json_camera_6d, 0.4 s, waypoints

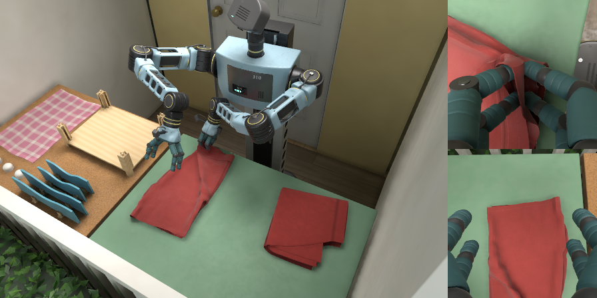R -219 43 1319, -25 93 27, -86 -34 38, 99, tips 19 -58 131, 19 58 131, -19 58 131, -19 -58 131. L -86 -17 1705, -30 78 55, 43 -40 81, 0, tips 19 7 128, 19 -7 129, -19 -6 129, -19 7 129. Base. Camera 1282, -6 -67 -74
{"right": {"position": [-0.219, 0.043, 1.319], "rotation": [-0.446, 0.133, -0.885, -0.859, -0.342, 0.381], "gripper": 0.099, "thumb": [0.019, -0.058, 0.131], "index": [0.019, 0.058, 0.131], "middle": [-0.019, 0.058, 0.131], "ring": [-0.019, -0.058, 0.131]}, "left": {"position": [-0.086, -0.017, 1.705], "rotation": [-0.853, -0.474, 0.219, 0.431, -0.400, 0.809], "gripper": 0.000, "thumb": [0.019, 0.007, 0.128], "index": [0.019, -0.007, 0.129], "middle": [-0.019, -0.006, 0.129], "ring": [-0.019, 0.007, 0.129]}, "base": [0.000, 0.000, 0.000]}

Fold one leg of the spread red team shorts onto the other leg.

{"right": {"position": [-0.219, 0.043, 1.319], "rotation": [-0.446, 0.133, -0.885, -0.859, -0.342, 0.381], "gripper": 0.100, "thumb": [0.019, -0.057, 0.131], "index": [0.019, 0.059, 0.131], "middle": [-0.019, 0.058, 0.131], "ring": [-0.019, -0.058, 0.131]}, "left": {"position": [-0.090, -0.010, 1.698], "rotation": [-0.857, -0.468, 0.215, 0.424, -0.404, 0.810], "gripper": 0.000, "thumb": [0.019, -0.010, 0.119], "index": [0.019, 0.021, 0.110], "middle": [-0.019, 0.021, 0.110], "ring": [-0.019, -0.021, 0.111]}, "base": [-0.007, 0.000, -0.006]}
